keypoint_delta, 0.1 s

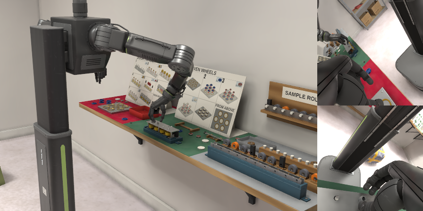R -2 562 1778, 1 100 1, -99 1 -11, 18, tips 13 24 105, 20 55 105, 5 55 105, -9 34 55, -18 33 50. L -344 460 2190, 0 100 0, -47 0 88, 18, tips 13 -18 104, 13 -61 106, 6 -37 62, -8 -34 55, -18 -33 50. Base. Camera 640, 0 27 96, 100 -1 0

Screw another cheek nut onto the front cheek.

R501500501490500524506500471t500499500i500500500m500500500r500500499l500500500 L500500500502500496497500504t500500500i500500500m500500500r500500499l500500500 B500500500
